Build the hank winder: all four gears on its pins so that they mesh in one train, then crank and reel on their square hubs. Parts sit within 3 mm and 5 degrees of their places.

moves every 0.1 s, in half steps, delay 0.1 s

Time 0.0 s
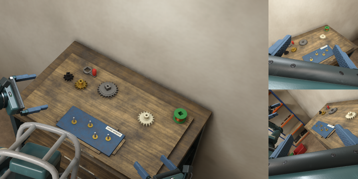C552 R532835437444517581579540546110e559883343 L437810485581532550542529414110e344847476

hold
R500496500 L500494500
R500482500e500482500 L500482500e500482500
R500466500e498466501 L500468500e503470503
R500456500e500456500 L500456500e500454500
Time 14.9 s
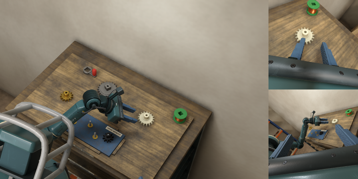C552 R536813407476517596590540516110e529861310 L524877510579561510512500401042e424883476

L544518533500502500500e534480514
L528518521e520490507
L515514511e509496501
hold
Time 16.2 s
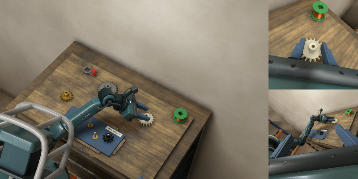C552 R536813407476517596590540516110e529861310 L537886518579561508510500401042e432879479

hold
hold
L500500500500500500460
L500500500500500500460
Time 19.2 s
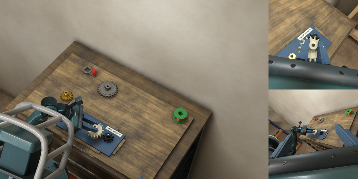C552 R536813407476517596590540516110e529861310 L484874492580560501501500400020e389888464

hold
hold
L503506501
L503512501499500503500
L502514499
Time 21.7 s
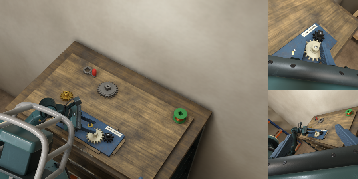C552 R536813407476517596590540516110e529861310 L481877496579561505507500400035e386888461

L442492585501468502506
L439500588500466500500e486498493
L439502588500466500500e492498492
L437502589501464502500e493496499
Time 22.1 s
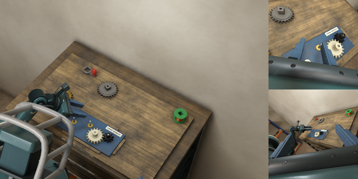C552 R536813407476517596590540516110e529861310 L468875515575562524531499405041e383887462

L437502589501464502500e496496506
L437504589501466502500e498496510
L443508582501470502500e499496509
L451514570501474502500e500498504
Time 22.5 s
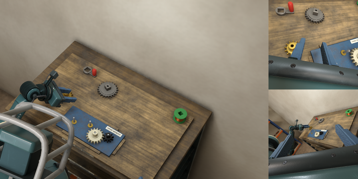C552 R536813407476517596590540516110e529861310 L455876534566563542554500416041e381886463

L464520550500482500500
L478522531500492500500
L487516516
L496506506501498502500
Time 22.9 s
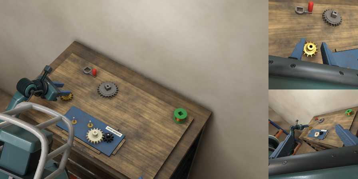C552 R536813407476517596590540516110e529861310 L448880544561563549563500422041e381886464

L500502500
L502500499500500500500
L500500500
hold
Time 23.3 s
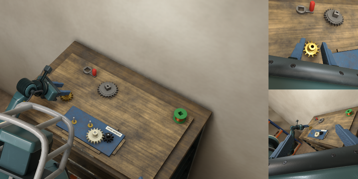C552 R536813407476517596590540516110e529861310 L448880544560563549563500422041e381886464

L502504499
L505512502
L508522503
L508528503
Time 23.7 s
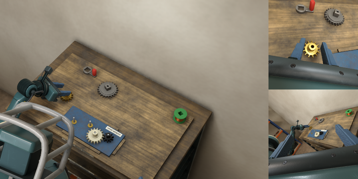C552 R536813407476517596590540516110e529861310 L448882545560563549563500422041e381886463

L504530500
L502524499
L500514500
hold
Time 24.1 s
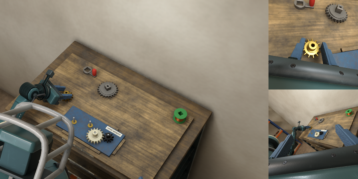C552 R536813407476517596590540516110e529861310 L449888545560563549563500422041e382887461

hold
L500500500500500500460
L500500500500500500460
L500500500500500500460
hold
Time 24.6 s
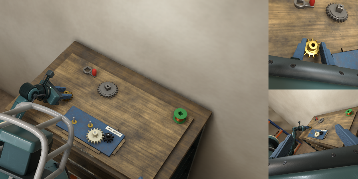C552 R536813407476517596590540516110e529861310 L449888545560563549563500422031e382887460

hold
hold
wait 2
L500490500
L502476499
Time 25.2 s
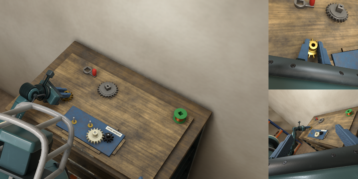C552 R536813407476517596590540516110e529861310 L449888545560563549563500422021e382887460

L506458493502502499500
L512448482502506499500e506496519
L525446466499510498500
L539450449500516500500
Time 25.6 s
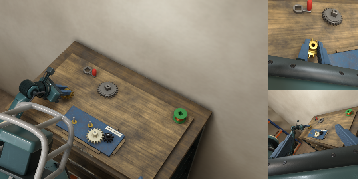C552 R536813407476517596590540516110e529861310 L451880543561563548562500421021e382886464

L548462434500522500500
L554476427500524500500
L557486424500526500500
L556492422500526500500e516506496
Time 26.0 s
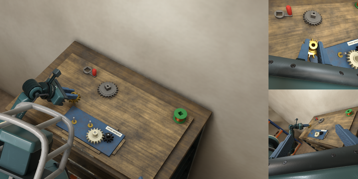C552 R536813407476517596590540516110e529861310 L461872530567563538549500413021e383885467

L553498426499524498500e518508492
L549500432501522497500e515508494
L541504444502520499500e511506495
L533510456500516500500
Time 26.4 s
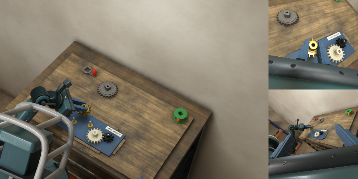C552 R536813407476517596590540516110e529861310 L472872513574563526533500405021e386887466

L522514469500510500500
L510514483
L503508492499502498500
hold
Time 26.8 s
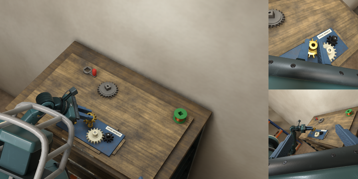C552 R536813407476517596590540516110e529861310 L478874506575563520525501403021e387887464

hold
hold
L501504502499500503500
L502510504
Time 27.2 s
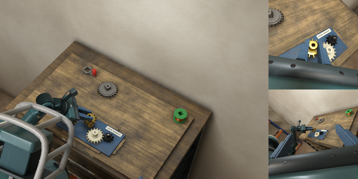C552 R536813407476517596590540516110e529861310 L478875506576562519524500403021e387888464

L501514502
L500516500
L500518500
L498522501
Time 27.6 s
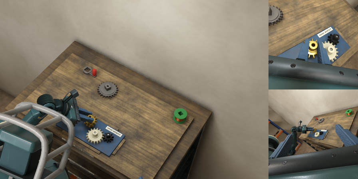C552 R536813407476517596590540516110e529861310 L478878506575563519524500403021e387888463

L498526501
L498526501
L500520500
L500514500
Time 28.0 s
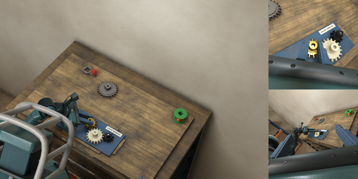C552 R536813407476517596590540516110e529861310 L478884506575563519524500403021e385888459

hold
L498502501
hold
hold
L501502502500500500515
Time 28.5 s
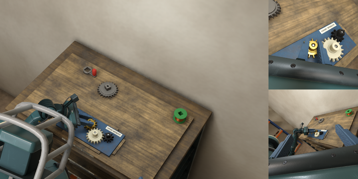C552 R536813407476517596590540516110e529861310 L478885506575563519524500403021e384888458

hold
hold
L500500500
hold
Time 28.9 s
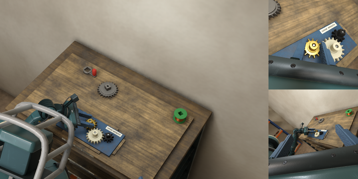C552 R536813407476517596590540516110e529861310 L478885507575563519524500403036e384888458

hold
L500492500
L500478500
L505466511500498500500
L510458535500492500500
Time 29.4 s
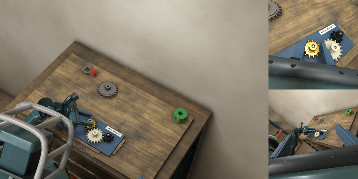C552 R536813407476517596590540516110e529861310 L478882507575563519525500403036e384888459

L517464562500488500500e548496552
L524480583500484500500
L529492596499482498506
L530498602501480497500
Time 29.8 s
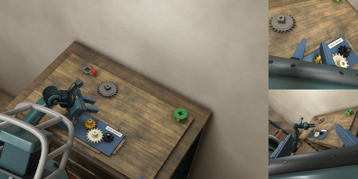C552 R536813407476517596590540516110e529861310 L482876522573563527534500406036e393887470

L530502602502480499500
L529504601502480499500e552484537
L526508593501482497500e549484529
L523514581501484497500e540486524
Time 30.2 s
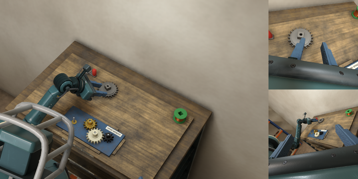C552 R536813407476517596590540516110e529861310 L489876544569562537547500412042e404883479

L517520560502490499500e527490517
L511522537502494499500
L505516517
L502508506
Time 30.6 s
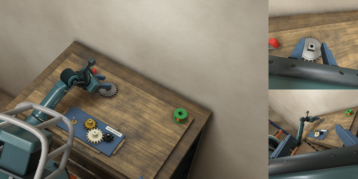C552 R536813407476517596590540516110e529861310 L492880555567561542553500415042e410881483

hold
hold
hold
L504508500
L507518501
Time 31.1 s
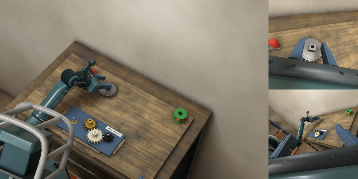C552 R536813407476517596590540516110e529861310 L493881556567561542553500415042e410881483

L508528503498502501500
L507530501
L504524500
L500518500
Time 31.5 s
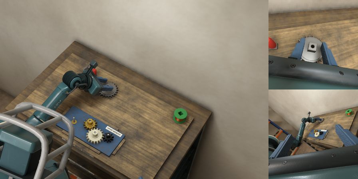C552 R536813407476517596590540516110e529861310 L494886556567561541552500415042e411882483

L498510501
hold
L500500500
L500500500500500500460
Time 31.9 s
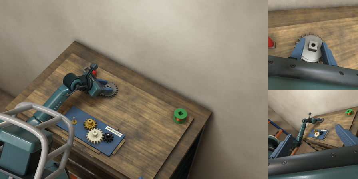C552 R536813407476517596590540516110e529861310 L494888556567561541552500415042e410882482

L500500500500500500460
L500500500500500500461
hold
hold
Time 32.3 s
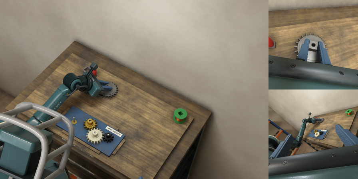C552 R536813407476517596590540516110e529861310 L494888556567561541552500415022e410882482

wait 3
L500486500
L499472498
L494448490
L481434475502504499500e492496506
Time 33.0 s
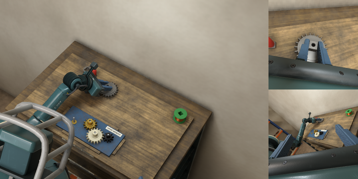C552 R536813407476517596590540516110e529861310 L494886556567562541553499415022e411882483

L465436454502508499500
L453450435502510499500
L443466422501512497500
L437478416501514497500e437516459
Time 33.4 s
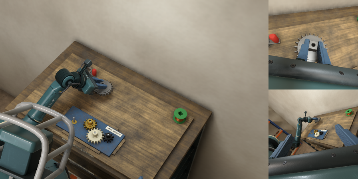C552 R536813407476517596590540516110e529861310 L487874547569562538549500413022e405882482

L435488412500514500500e436516451
L437492411500514500500e435512447
L439496417500514500500e437510444
L443500422502514499500
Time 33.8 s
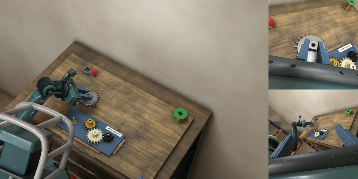C552 R536813407476517596590540516110e529861310 L473871528572562531539500408022e391885472

L452504431502510499500
L461510443500508500500
L475514461499506498500
L486514478
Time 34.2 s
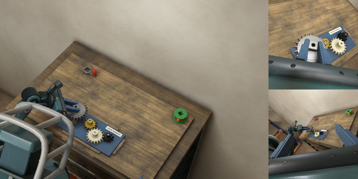C552 R536813407476517596590540516110e529861310 L462872513575562525532500405022e379886459

L494508490
hold
hold
hold
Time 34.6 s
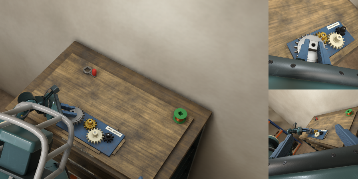C552 R536813407476517596590540516110e529861310 L461875510575561524531500405022e377886454

L502504499500500500500
L501510497498500501500
L501512497
L500514500
L500518500
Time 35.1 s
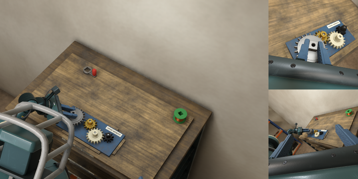C552 R536813407476517596590540516110e529861310 L461877510575562524531499405022e377887453

L499520498
L499522498
L499522498
L499520498
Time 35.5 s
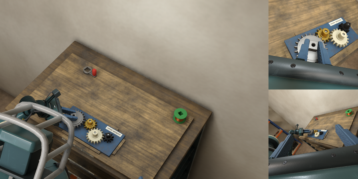C552 R536813407476517596590540516110e529861310 L461882510575562524531499405022e376887450

L499512498
L499504498
hold
hold
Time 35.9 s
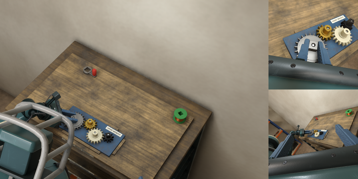C552 R536813407476517596590540516110e529861310 L461885510575561524531499405022e376887447

L500502500501500502514
hold
hold
hold
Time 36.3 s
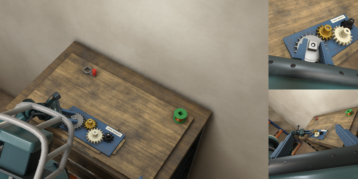C552 R536813407476517596590540516110e529861310 L461885510575562524531500405035e376887447

hold
hold
L500492500
L500480500
L501466513e512502534
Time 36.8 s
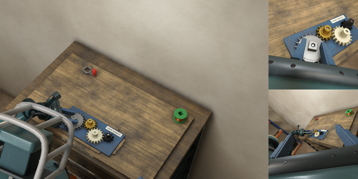C552 R536813407476517596590540516110e529861310 L461884510575562524531500405036e376887448

L502456536500502500500e517498560
L505458563e518490579
L506470586499502498500e520482585
L507482599499504498526e523480581
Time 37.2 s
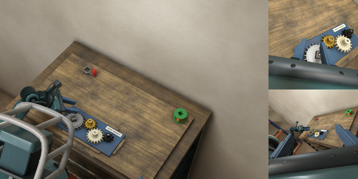C552 R536813407476517596590540516110e529861310 L462876520575562524530500405036e379886460

L506490602
L506494604502502499500
L507496605502502499500
L507498605502502499500
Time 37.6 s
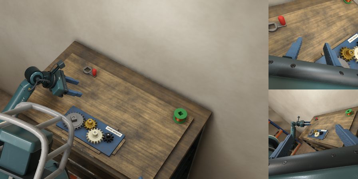C552 R536813407476517596590540516110e529861310 L463874543576561521527500404061e384881477

L507498605502502499500e536464565
L507500601502502499500e541462561
L507502599502502499500e540458559
L505508591500502500500e539456553
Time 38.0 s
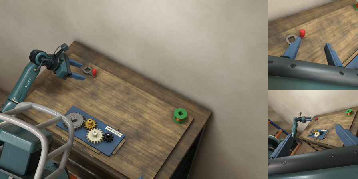C552 R536813407476517596590540516110e529861310 L465873565577561520525500403062e391872492

L505514580e540458544
L506518560
L505522537503500501500
L502518521
